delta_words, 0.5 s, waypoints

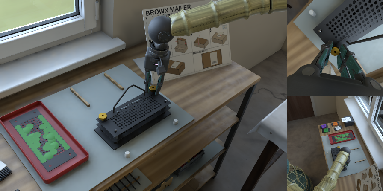R 101 704 848, 0 100 0, -98 0 18, 24. Base. Camera 798, 6 66 75, 100 -9 0

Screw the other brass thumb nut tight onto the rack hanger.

R down 1 away 1 cw 61 close 24 B500500500
